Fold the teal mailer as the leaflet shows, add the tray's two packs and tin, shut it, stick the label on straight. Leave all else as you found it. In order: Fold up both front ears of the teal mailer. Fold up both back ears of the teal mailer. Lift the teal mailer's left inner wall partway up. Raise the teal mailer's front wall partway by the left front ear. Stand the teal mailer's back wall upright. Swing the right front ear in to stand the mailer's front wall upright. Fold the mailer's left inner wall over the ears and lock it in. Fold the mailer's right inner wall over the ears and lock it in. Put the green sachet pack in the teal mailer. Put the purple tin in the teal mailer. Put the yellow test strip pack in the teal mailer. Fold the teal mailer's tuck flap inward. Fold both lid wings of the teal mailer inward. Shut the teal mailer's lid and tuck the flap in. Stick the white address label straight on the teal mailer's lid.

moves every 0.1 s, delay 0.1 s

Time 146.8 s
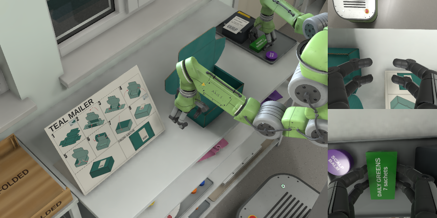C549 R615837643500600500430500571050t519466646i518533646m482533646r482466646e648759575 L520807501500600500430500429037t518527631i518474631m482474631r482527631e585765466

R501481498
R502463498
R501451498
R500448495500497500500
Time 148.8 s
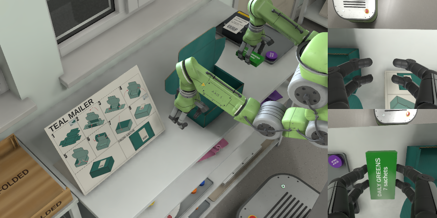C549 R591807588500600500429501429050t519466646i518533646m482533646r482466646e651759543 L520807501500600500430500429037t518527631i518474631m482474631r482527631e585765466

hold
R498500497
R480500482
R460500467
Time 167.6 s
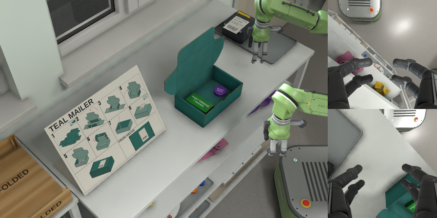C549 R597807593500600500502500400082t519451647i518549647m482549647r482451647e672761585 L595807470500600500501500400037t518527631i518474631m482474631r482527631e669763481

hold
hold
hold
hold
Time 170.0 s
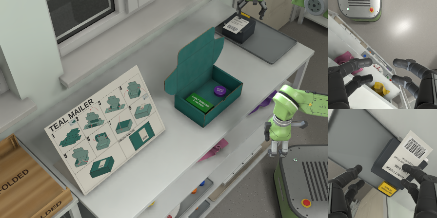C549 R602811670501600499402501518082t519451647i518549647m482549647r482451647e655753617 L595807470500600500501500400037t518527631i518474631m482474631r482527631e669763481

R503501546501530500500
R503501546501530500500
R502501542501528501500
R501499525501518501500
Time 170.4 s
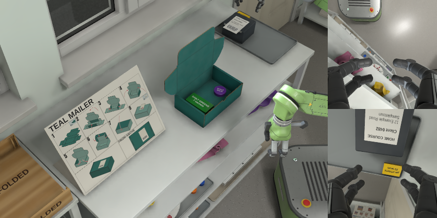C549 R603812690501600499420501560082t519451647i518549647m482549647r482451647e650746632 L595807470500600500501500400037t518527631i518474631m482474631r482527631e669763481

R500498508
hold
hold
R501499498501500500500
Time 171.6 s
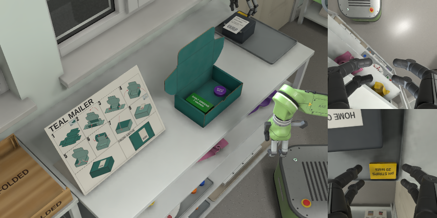C549 R598832696501600499427501568082t519451647i518549647m482549647r482451647e644750638 L595807470500600500501500400037t518527631i518474631m482474631r482527631e669763481

R504506496
R506500495
R507500494
R506500494
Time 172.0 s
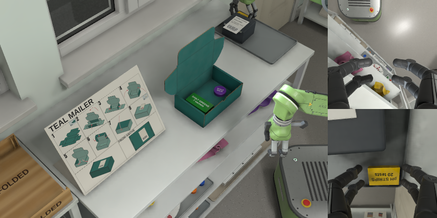C549 R599835695500600500427500568084t519451647i518551647m482550647r482451647e646753636 L595807470500600500501500400037t518527631i518474631m482474631r482527631e669763481

R507500494i500497500
R506503494t499506500i500499500m500499500r500505500
R505506495i500498500m500499500
R504507496t500503500i500498501
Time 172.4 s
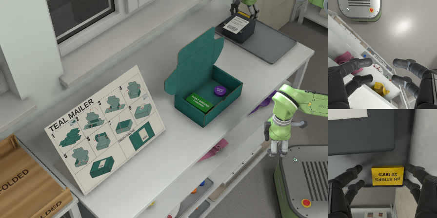C549 R601835694500600501427499568086t518454647i518557646m482556646r482453647e648754634 L595807470500600500501500400037t518527631i518474631m482474631r482527631e669763481

Ri500497501r500505500
Rt500499500i500497501m500497501r500505500
Rt500495500i500497501m500497501r500505500
Rt500494500r500505500
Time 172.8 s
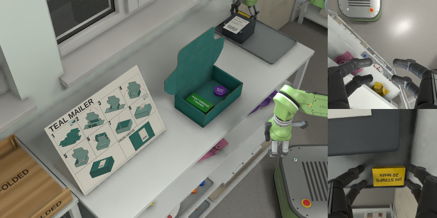C549 R601836693499600502427498568086t518455647i518558646m482557646r482459647e648755634 L595807469500600500501500400037t518527631i518474631m482474631r482527631e669763481

Rt500496500r500505500
Ri500498501r500505500
Rr500505500
Rr500505500
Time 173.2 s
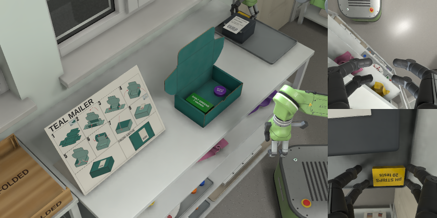C549 R601836693498600502427498568091t518450647i518558646m482557646r482465647e648755633 L595807469500600500501500400037t518527631i518474631m482474631r482527631e669763481

Rr500505500
Rr500505500
Rr500506500
Rr500506500
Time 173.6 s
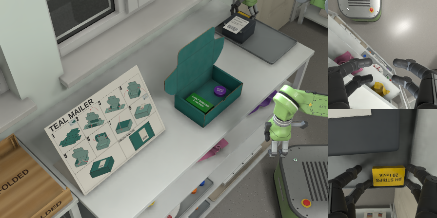C549 R601836694498600502427498568091t518450647i518558646m482557646r482470647e648755633 L595807470500600500501500400037t518527631i518474631m482474631r482527631e669763481

Rr500506500
Rt500501500r500501500
Rt500505500i500492501m500491501r500506498
Rt500509500i500486502m500485502r500511497
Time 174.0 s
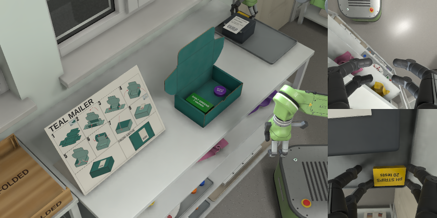C549 R601836693498600502427498568089t518452647i518558646m482557646r482474647e648755633 L595807469500600500501500400037t518527631i518474631m482474631r482527631e669763481

Rt500510499i500482501m500482501r500514495
Rt500506500m500482501
Rt500503500r500513496
Ri500484501
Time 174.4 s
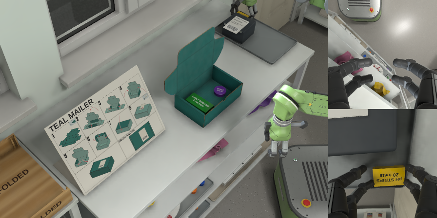C549 R600836694498600502427497568078t518461646i518555646m482555646r482475646e648755634 L595807470500600500501500400037t518527631i518474631m482474631r482527631e669763481

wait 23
R504503496
R503500497t500497500i500489501m500489501r500509498e498500502
R503498498t500494500i500491501m500491501r500501500e498501502
R503496498t500490500i500495501m500495501r500485501
R504496497t500489500i500497500m500498500r500475500
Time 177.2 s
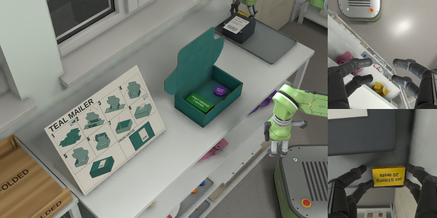C549 R601835694499600501427499568082t518457646i518556646m482555646r482473647e648755634 L595807470500600500501500400037t518527631i518474631m482474631r482527631e669764481

R505497496t500492500i500497500r500475499
R505498495i500496500m500496500r500485499
R505498495i500496500
R504498496i500499500m500499500
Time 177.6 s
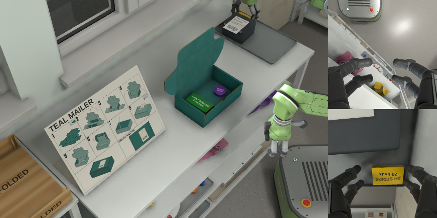C549 R602835693500600500427500568089t518448647i518553646m482553646r482448647e649756633 L595807470500600500501500400037t518527631i518474631m482474631r482527631e669764481

R503500497
R502500498
hold
Rm500500501
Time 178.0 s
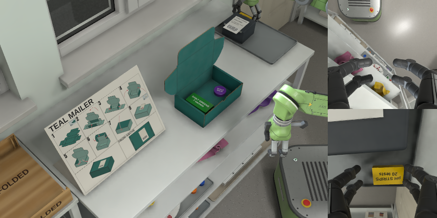C549 R603834692500600500427500568089t518448647i518553646m482553646r482447647e649756632 L595807470500600500501500400037t518527631i518474631m482474631r482527631e669764481

Ri500500501
Rm500499501
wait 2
R502500498i500499500
hold
Ri500498500m500498500
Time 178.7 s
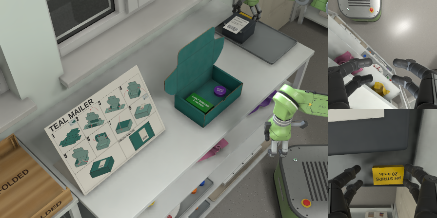C549 R603834692500600500427500568090t518448647i518554647m482554647r482447647e650757632 L595807470500600500501500400037t518527631i518474631m482474631r482527631e669764481

R501500499
hold
Ri500499500m500499500r500501500
R501501499t500506500i500501500m500501500r500506500
R501503499t500505500
R501504500r500505500
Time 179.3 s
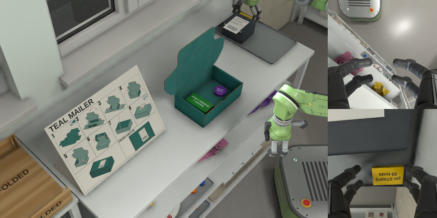C549 R603835692500600500427500568087t518451647i518554647m482554647r482450646e649757632 L595807470500600500501500400037t518527631i518474631m482474631r482527631e669764481

R500503501t500501500r500505500
R500502501r500505500
R500500501t500501500r500505500
R500500501t500502500r500505500
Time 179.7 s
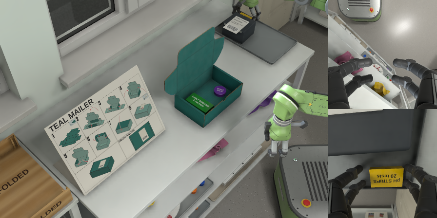C549 R603837692500600500427500568084t518453647i518553647m482554647r482456646e649757633 L595807470500600500501500400037t518527631i518474631m482474631r482527631e669764481

R499500501r500505500
R499500501t500502500r500505500
Rr500505500
Rr500505500
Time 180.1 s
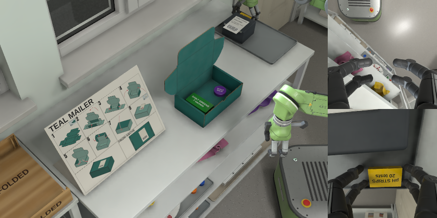C549 R602837693500600500427500568081t518455646i518552647m482554647r482460646e648756633 L595807470500600500501500400037t518527631i518474631m482474631r482527631e669764481

Rt500501500r500505500
Rt500497500r500505500
Rr500505500
Rr500505500
Rr500505500
Rr500505500
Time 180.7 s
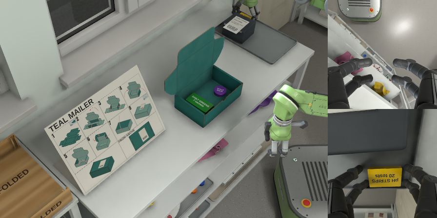C549 R602837693500600500427500568084t518452646i518553647m482554647r482463647e648756633 L595807470500600500501500400037t518527631i518474631m482474631r482527631e669764481

Rr500505500
Rr500505500
Rr500505500
Rr500505500
Rr500505500
Rr500505500
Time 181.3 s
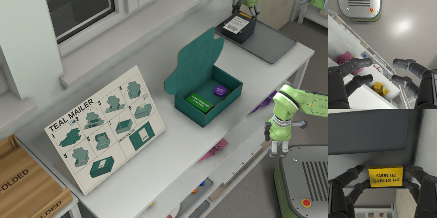C549 R602837693501600500427501568085t518452647i518553647m482554647r482466647e648756634 L595807470500600500501500400037t518527631i518474631m482474631r482527631e669764481

Rr500505500
Rr500505500
Rr500506500
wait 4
Rt500503500i500496500m500496500r500505499
Rt500507500i500490501m500490501r500511498
Rt500511499i500484500m500484500r500516496
hold
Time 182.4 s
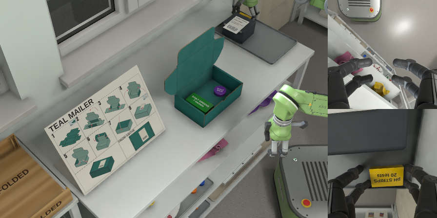C549 R602837693500600500427500568077t518457646i518551647m482551647r482469647e648756634 L595807470500600500501500400037t518527631i518474631m482474631r482527631e669764481

Rt500504500
hold
hold
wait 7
R502486499
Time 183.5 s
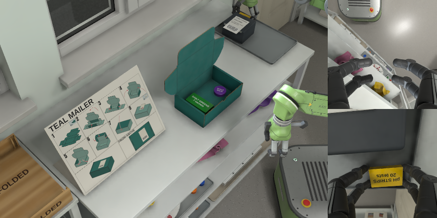C549 R602837693500600500427500568068t518463646i518548647m482550647r482469646e648756633 L595807470500600500501500400037t518527631i518474631m482474631r482527631e669764481

R502470499
R501455499
R501450496500498500500
R500451485500491500500
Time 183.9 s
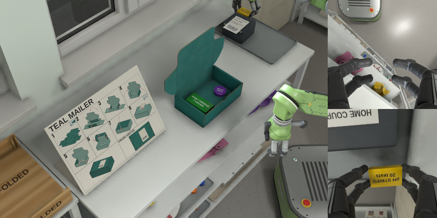C549 R602823693500600500426500568067t518463646i518546647m482548647r482468646e650751631 L595807470500600500501500400037t518527631i518474631m482474631r482527631e669764481

R499458471500482500500
R498473458499473500500
R499488449499467499500
R499496445499464499500
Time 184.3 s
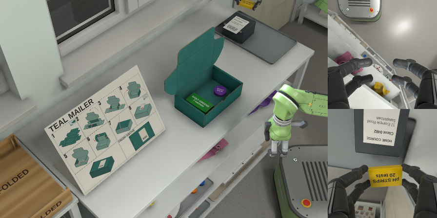C549 R601809679499600501409499542067t518463646i518546647m482548647r482468646e654751619 L595807470500600500501500400037t518527631i518474631m482474631r482527631e669764481

R498499445499464499500
R498499445499464499500
R498499445499464500500
R498499445499464500500
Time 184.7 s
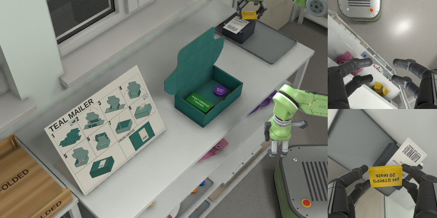C549 R600808656500600501401500489067t518463646i518546647m482548647r482468646e660755604 L595807470500600500501500400037t518527631i518474631m482474631r482527631e669764481

R498499445499464499500
R498499445499463499500
R498500445499463500500
R498499445499464500500
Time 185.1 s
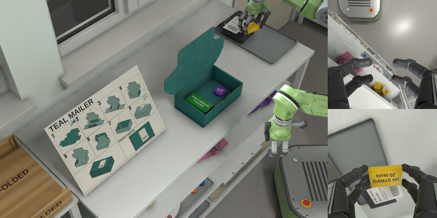C549 R599807632500600501421501439067t518463646i518546647m482548647r482468646e667758594 L595807470500600500501500400037t518527631i518474631m482474631r482527631e669764481

R498499445499464499500
R498499445499464499500
R498500445499464500500
R498500445499463500500
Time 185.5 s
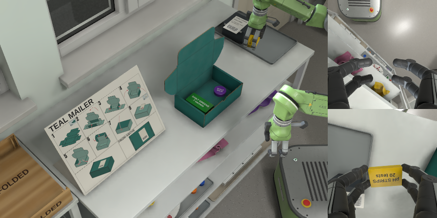C549 R598807609500600501463501407067t518463646i518546647m482548647r482468646e671760587 L595807470500600500501500400037t518527631i518474631m482474631r482527631e669764481

R498499449499466500500
R500499469499479500500
R501500489
hold
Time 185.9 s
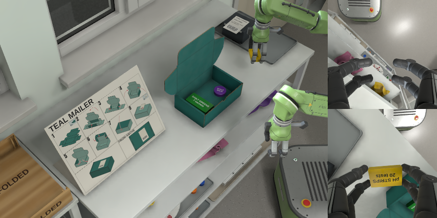C549 R597807592500600501501501400067t518463646i518546647m482548647r482468646e672761584 L595807469500600500501500400037t518527631i518474631m482474631r482527631e669764481

R500500500499500500500
hold
R501499500
B502505494
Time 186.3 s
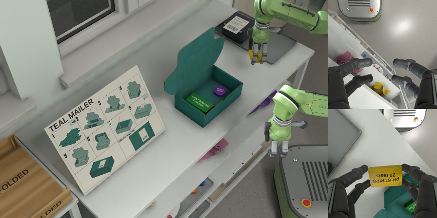C549 R597807592500600500501500400067t518463646i518546647m482548647r482468646e672761584 L595807470500600500501500400037t518527631i518474631m482474631r482527631e669764481

B505513485
B508522474
B512530464
B516538454
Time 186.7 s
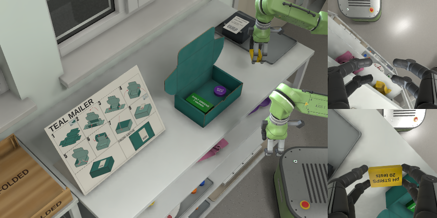C549 R598807592500600500496500400067t518463646i518546647m482548647r482468646e672761578 L589806470500600500495500400037t518527631i518474631m482474631r482527631e661764475

B519545446
B522550439
B524555433
B526558428
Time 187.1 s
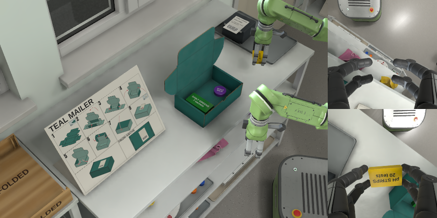C549 R601807589500600500479500402067t518463646i518546647m482548647r482468646e671761563 L571807471500600500478500402037t518527631i518474631m482474631r482527631e642764463

B527560425
B528562423
B527562424
B527560426
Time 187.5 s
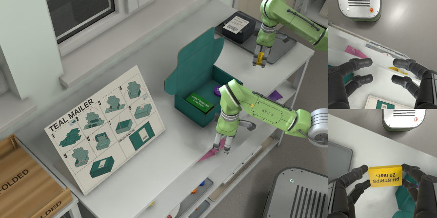C549 R603807586500600500457500410067t518463646i518546647m482548647r482468646e666761544 L547807477500600500457500410037t518527631i518474631m482474631r482527631e614764454

B526558429
B524554434
B521549440
B518543447
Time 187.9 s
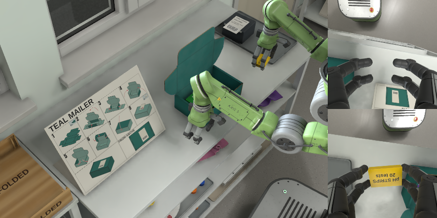C549 R604807582500600500439500421067t518463646i518546647m482548647r482468646e658761528 L526807488501600500439500421037t518527631i518474631m482474631r482527631e589764451

B516537455
B512529465
B508520475
B504511486
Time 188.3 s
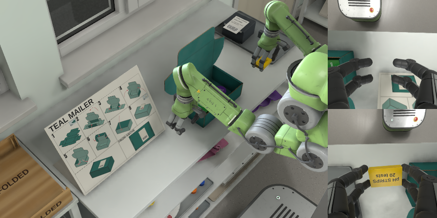C549 R604807580500600500429500429067t518463646i518546647m482548647r482468646e652761521 L515807496501600500429500429037t518527631i518474631m482474631r482527631e575763452

hold
hold
hold
hold
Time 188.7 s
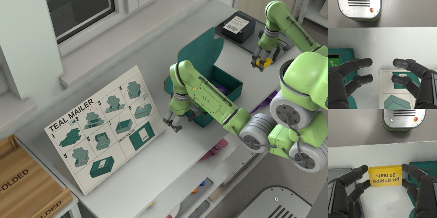C549 R606807580500600500428500430067t518463646i518546647m482548647r482468646e652761520 L515807498500600500428500431037t518527631i518474631m482474631r482527631e574764452

hold
hold
hold
hold
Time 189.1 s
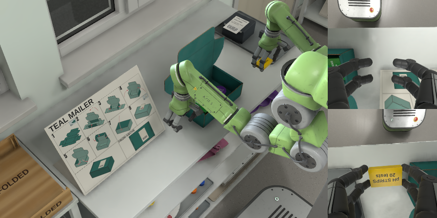C549 R605807580500600500428500430067t518463646i518546647m482548647r482468646e651761520 L515807498500600500428500431037t518527631i518474631m482474631r482527631e574764452

hold
R482500491500515500500e493501503
R463500483500529500500e485504506 Le499500500
R455500481500534500500
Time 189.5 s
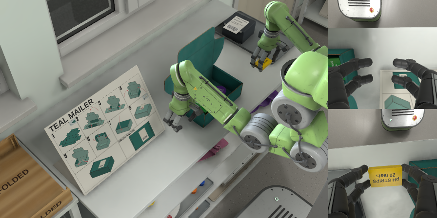C549 R600807578500600500418500442067t518463646i518546647m482548647r482468646e648762522 L515807498500600500428500430037t518527631i518474631m482474631r482527631e574764452

R455500481500535500500
R456499480500535501500
R457500480500535501500
R457500480500535501500
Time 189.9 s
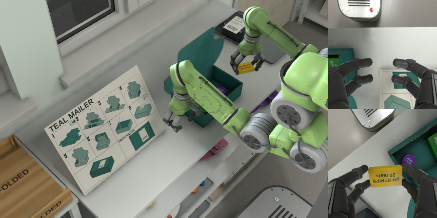C549 R580807569501600500400501491067t518463646i518546647m482548647r482468646e639757524 L515807498500600500428500431037t518527631i518474631m482474631r482527631e574764452

R456500480500535501500
R456500481500535501500
R457501481500534501500
R460506482500532502500
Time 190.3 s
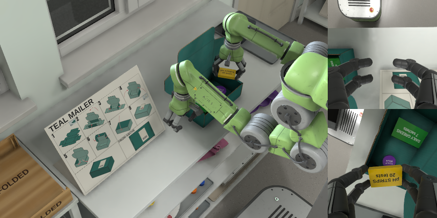C549 R560808561501600500409501542067t518463646i518546647m482548647r482468646e626752526 L515807498500600500428500431037t518527631i518474631m482474631r482527631e574764452

R466515485500528502500
R481531491500517501500
R494544498
R501549500
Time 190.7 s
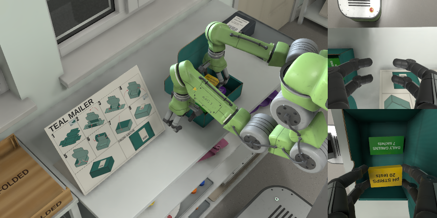C549 R548818556501600500428501570067t518463646i518546647m482548647r482468646e619754526 L515807497500600500428500431037t518527631i518474631m482474631r482527631e574764452

R502546501
R502536501
R502524501
R502511500t500496500i500495500m500493500r500507499
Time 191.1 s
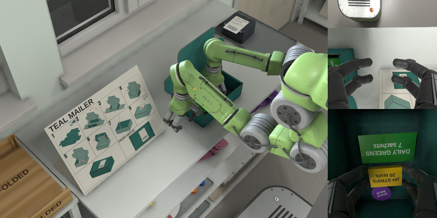C549 R548835556501600500428501569067t518463646i518546647m482548647r482468646e618761526 L515807498500600500428500431037t518527631i518474631m482474631r482527631e574764452

Rt500490501i500501500m500499500r500491501
Rt500486501i500506500m500504500r500481501
Rt500489500m500505500r500481500
hold
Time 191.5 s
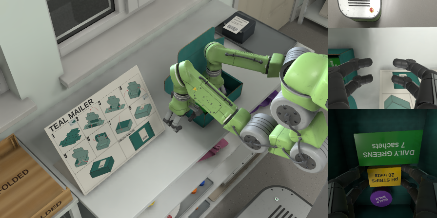C549 R548837556500600500428500569082t518451647i518549647m482550647r482455648e618761526 L515807497500600500428500431037t518527631i518474631m482474631r482527631e574764452

R501500500r500495499
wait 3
Rr500501500
hold
hold
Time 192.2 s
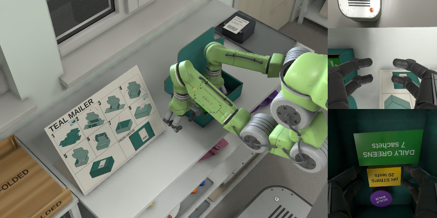C549 R548837556500600500428500569088t518448647i518552647m482553647r482448647e618761526 L515807497500600500428500431037t518527631i518474631m482474631r482527631e574764452

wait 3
R501497500
R501484499
R501470499
R501458499
R502453500
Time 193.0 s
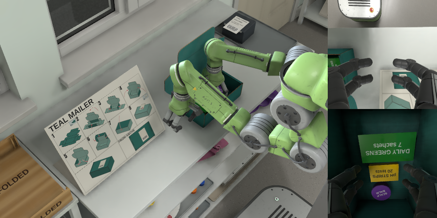C549 R548828556500600500428500569088t518448647i518552647m482553647r482448647e619757526 L515807498500600500428500431037t518527631i518474631m482474631r482527631e574764452

R503453501500496500500
R506458502500491500500
R513471505500483499500
R518485507500475499500
